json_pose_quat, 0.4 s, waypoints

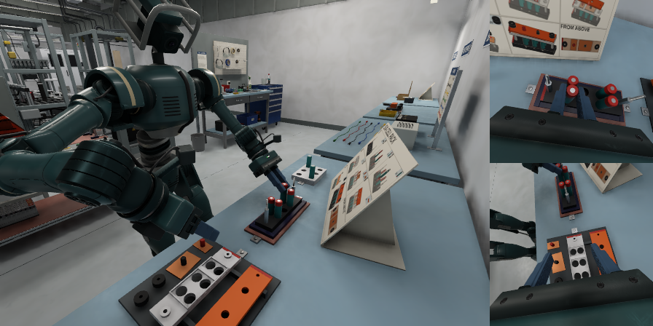R 476 -381 159, 10 64 -76, 99 -16 0, 72. L 532 -19 81, 73 -13 -67, -17 -99 0, 20. Base. Camera 714 -645 428, -42 82 -38, 89 46 1
{"right": {"position": [0.476, -0.381, 0.159], "rotation": [0.225, -0.714, -0.609, -0.260], "gripper": 0.072}, "left": {"position": [0.532, -0.019, 0.081], "rotation": [0.035, 0.910, -0.077, 0.407], "gripper": 0.020}, "base": [0.000, 0.000, 0.000]}

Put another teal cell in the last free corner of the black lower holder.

{"left": {"position": [0.531, -0.019, 0.069], "rotation": [0.035, 0.910, -0.077, 0.406], "gripper": 0.011}}
